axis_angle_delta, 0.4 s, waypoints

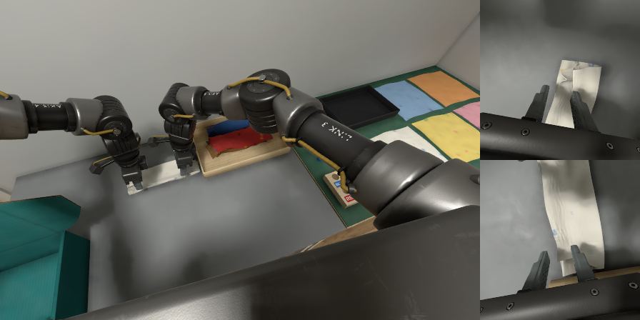R 554 93 59, -3 22 -98, 99 14 0, 36. L 534 245 59, -2 17 -99, 99 14 0, 36. Base. Head -14 55. Camera 120 -17 673, 56 -14 -82, -24 -97 0

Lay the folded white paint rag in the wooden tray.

right position: -0.1 0.0 -4.3; rotation: -1.00 -0.04 0.03 2.2
left position: 0.1 0.2 -4.3
base: 0.0 0.0 0.0
